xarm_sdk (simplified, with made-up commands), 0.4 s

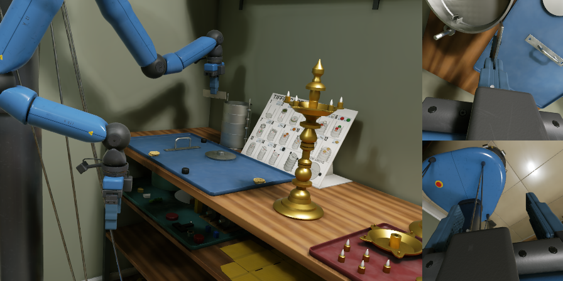R 190 -216 815, 0 0 -100, 0 -100 0, 94. L 531 524 1084, 9 6 -99, -61 -79 -10, 2. Base. Camera 299 -1285 1308, 13 96 -24, 99 -11 8
right.set_servo_cartesian([189.6, -216.3, 815.1, 179.7, 0.1, 0.0])
right.set_gripper_position(850)
left.set_servo_cartesian([531.2, 523.9, 1083.9, -174.1, -1.9, -38.0])
left.set_gripper_position(14)
base.move(0.0, 0.0, 0.0)

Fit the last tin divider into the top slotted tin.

right.set_servo_cartesian([189.6, -216.3, 815.3, 179.8, 0.1, 0.0])
left.set_servo_cartesian([600.0, 508.6, 1088.6, -177.8, -0.2, -54.0])
left.set_gripper_position(0)
